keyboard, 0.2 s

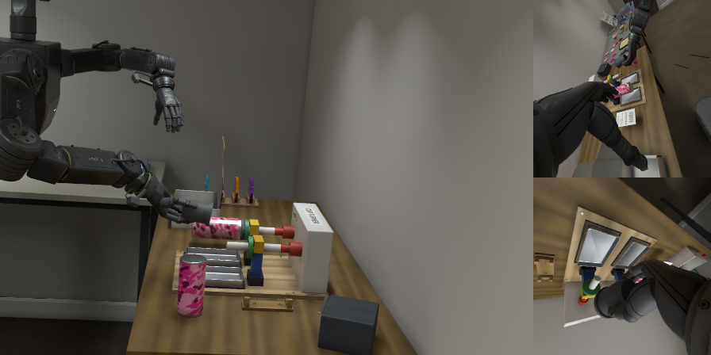R -144 436 1514, 99 13 2, -11 76 64, 41, tips 12 14 104, 18 66 105, 4 68 105, -10 62 102, -23 62 92. L -284 294 1904, -4 100 -1, -50 -1 87, 81, tips 12 21 98, 18 -99 98, 3 -100 100, -11 -100 96, -23 -96 80. Base. Camera 624, 2 22 98, 100 -9 0

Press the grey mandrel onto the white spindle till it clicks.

R> d8 f41 w2 k5 q3 l4 x15
